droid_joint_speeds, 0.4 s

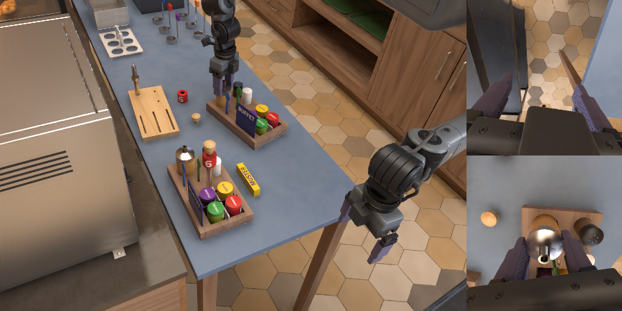R joints 51 69 -101 106 -45 -24 -5, 291 -383 99, 0 0 -100, -84 -54 0, 51. L joints -29 -5 10 129 4 -99 -15, 254 298 178, 0 0 -100, 0 -100 0, 94. Torso joints 628. Base. Camera 698 592 851, -30 -64 -71, -92 38 5

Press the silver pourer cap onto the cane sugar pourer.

[0.03, 0.05, 0.02, 0.08, -0.06, -0.01, 0.03, 0.56, 0.00, 0.00, 0.00, 0.00, 0.00, 0.00, 0.00, 0.00, 0.001, 0.000, 0.000, 0.000]
